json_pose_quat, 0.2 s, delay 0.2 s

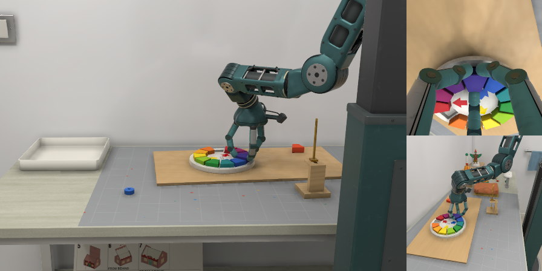R 365 247 46, 0 0 -100, -58 82 0, 27, tips 0 -12 152, 10 6 152, -36 21 153. Base. Camera -1004 432 497, 96 -4 -28, -3 -100 1
{"arm": {"position": [0.365, 0.247, 0.046], "rotation": [0.001, -0.303, 0.953, 0.001], "gripper": 0.027, "thumb": [0.000, -0.012, 0.152], "index": [0.010, 0.006, 0.152], "middle": [-0.036, 0.021, 0.153]}, "base": [0.000, 0.000, 0.000]}

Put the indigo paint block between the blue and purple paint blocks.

{"arm": {"position": [0.365, 0.247, 0.039], "rotation": [0.001, -0.303, 0.953, 0.002], "gripper": 0.012, "thumb": [0.000, -0.009, 0.151], "index": [0.006, 0.004, 0.150], "middle": [-0.028, 0.016, 0.151]}}
